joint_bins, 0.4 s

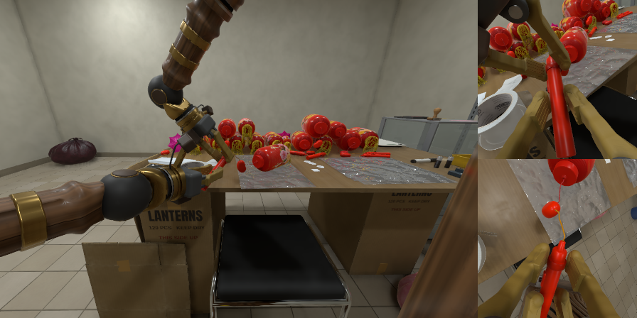R joints 122 12 15 82 125 75 115, 485 -354 100, -27 -56 -78, -93 -4 35, 22. L joints 64 -7 87 66 -29 0 94, 470 -302 75, 25 -95 -18, -97 -25 -1, 18. Torso joints 274. Head -46 18. Camera 152 -67 241, 66 -68 -32, -72 -70 1

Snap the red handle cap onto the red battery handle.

126 125 130 129 129 127 132 23 128 128 128 128 128 128 128 21 128 128 128
